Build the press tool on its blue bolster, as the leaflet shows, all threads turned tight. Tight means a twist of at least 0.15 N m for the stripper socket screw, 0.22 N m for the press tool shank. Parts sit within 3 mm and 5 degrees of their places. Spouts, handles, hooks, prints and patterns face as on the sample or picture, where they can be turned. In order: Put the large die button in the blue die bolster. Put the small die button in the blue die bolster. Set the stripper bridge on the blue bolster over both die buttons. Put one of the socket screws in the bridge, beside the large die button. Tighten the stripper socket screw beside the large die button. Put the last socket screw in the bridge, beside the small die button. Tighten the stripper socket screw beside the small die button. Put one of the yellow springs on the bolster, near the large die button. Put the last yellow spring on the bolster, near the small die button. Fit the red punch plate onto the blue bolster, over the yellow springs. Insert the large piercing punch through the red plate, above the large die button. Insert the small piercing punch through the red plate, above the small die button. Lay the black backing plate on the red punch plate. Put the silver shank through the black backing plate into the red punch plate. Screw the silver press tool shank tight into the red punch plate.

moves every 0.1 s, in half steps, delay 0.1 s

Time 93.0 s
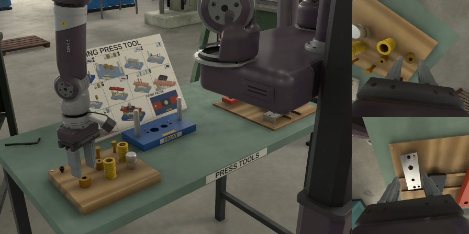C524 R590641578500600500431500573058e591514582 L440637471500600500448500415041e457512467

Re505504412 L501498498
R503500499
Re505504412
Re505502412
Re503502410
Re503502410
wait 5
L501504498
L501512498
L498522499
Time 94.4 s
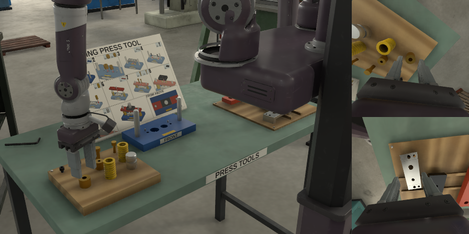C524 R590641578500600500431500573058e591514582 L440638471500600500448500415041e456513467

L498526499
R501498498 L501522498
L501516498
hold
